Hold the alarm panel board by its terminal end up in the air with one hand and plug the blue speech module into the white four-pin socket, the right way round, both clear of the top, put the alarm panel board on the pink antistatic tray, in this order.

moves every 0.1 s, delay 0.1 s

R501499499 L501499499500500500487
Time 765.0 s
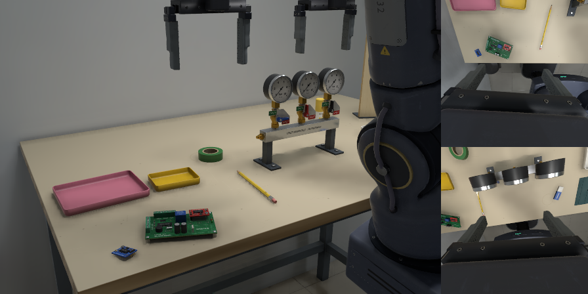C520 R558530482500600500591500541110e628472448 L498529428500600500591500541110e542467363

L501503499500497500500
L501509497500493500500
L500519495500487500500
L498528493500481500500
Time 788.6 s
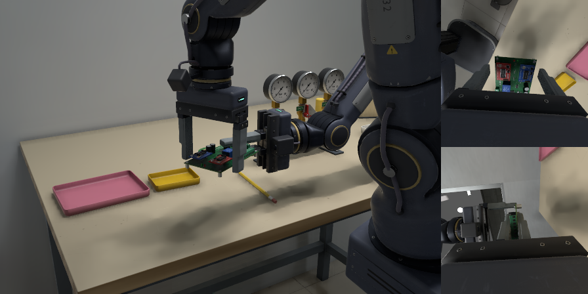C520 R502566430409501459500600500011e604508475 L498568416499600499419500558094e541467366

hold
L501499499500500501460
L502499499500500501460
L502499499500500500490
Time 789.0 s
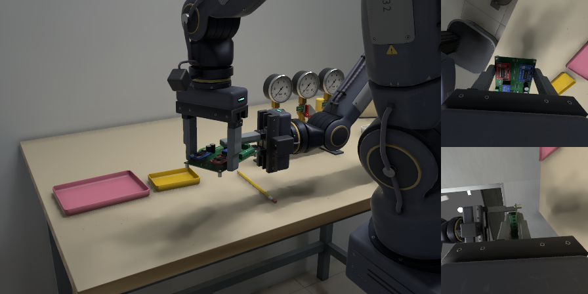C520 R502566430409500459500600500011e603508475 L498568416499600499419500558074e541467366

L501499500500500500490
L501499500500500500490
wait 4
R501499499500500500527
hold
hold
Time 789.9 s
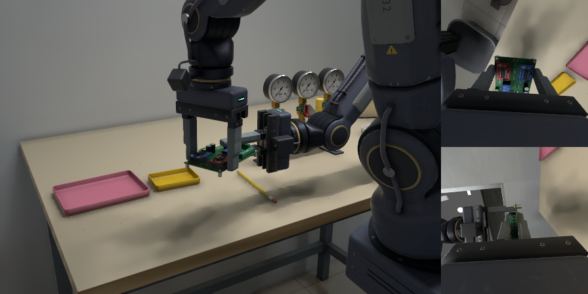C520 R502566430409500459500600500011e604508475 L498568416499600499419500558074e541467366

hold
hold
hold
R507499502 L501499499
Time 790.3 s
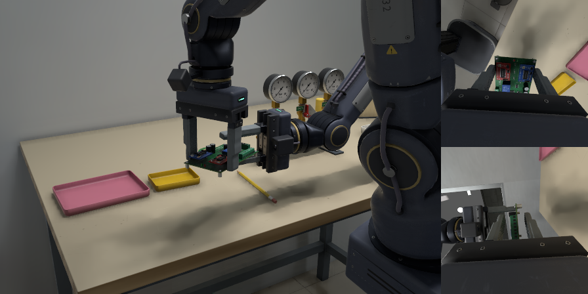C520 R502566430409500459500600500038e604508475 L498568416499600499419500558074e541467366

R518499507
R529499513
R537499516
R536499515 L499500501500501500500
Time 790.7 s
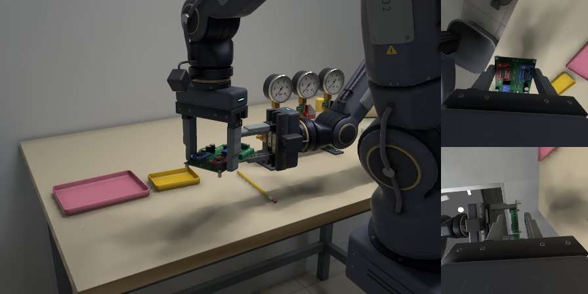C520 R510566434409501459501600500038e611505480 L498568416499600499418500558074e541467366

R529499512e519492508 L493501503500502500500
R519499507 L483504508500503500500
L472506512500504500500
L464509516500506501500
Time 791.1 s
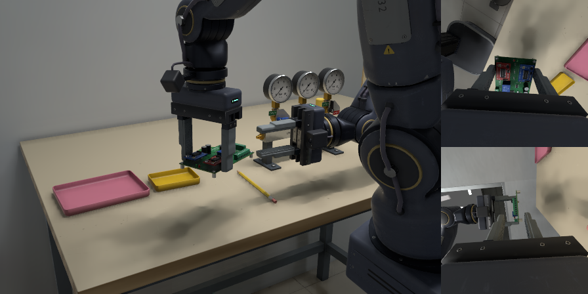C520 R520566438409501459500600500038e616503482 L493570418499600499420500560074e536468372

L457510519501508501500
L455511520501508501500
L454510520500508500500
L454510521500508500500
